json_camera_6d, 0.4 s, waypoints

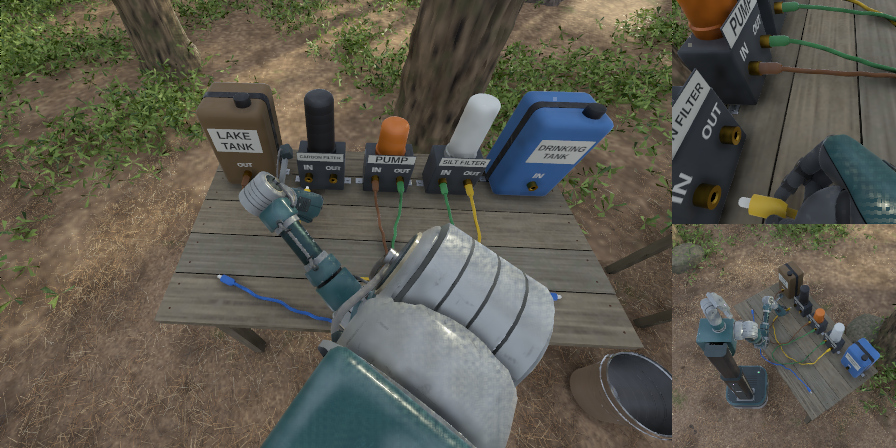R -84 -74 761, -19 -16 97, 93 30 22, 5, tips 15 33 124, 16 60 126, 7 45 63, -10 43 56, -22 42 51. Base. Head -53 56. Camera 1460, 0 -56 -83
{"arm": {"position": [-0.084, -0.074, 0.761], "rotation": [0.321, -0.943, -0.089, 0.929, 0.295, 0.224], "gripper": 0.005, "thumb": [0.015, 0.033, 0.124], "index": [0.016, 0.060, 0.126], "middle": [0.007, 0.045, 0.063], "ring": [-0.010, 0.043, 0.056], "little": [-0.022, 0.042, 0.051]}, "base": [0.000, 0.000, 0.000], "head": [-0.924, 0.976]}

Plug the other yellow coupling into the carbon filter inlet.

{"arm": {"position": [-0.084, -0.077, 0.766], "rotation": [0.319, -0.944, -0.090, 0.929, 0.292, 0.225], "gripper": 0.000, "thumb": [0.019, 0.066, 0.110], "index": [0.022, 0.028, 0.109], "middle": [0.007, 0.045, 0.063], "ring": [-0.010, 0.043, 0.056], "little": [-0.022, 0.042, 0.051]}, "base": [0.000, 0.000, 0.000], "head": [-0.924, 0.976]}
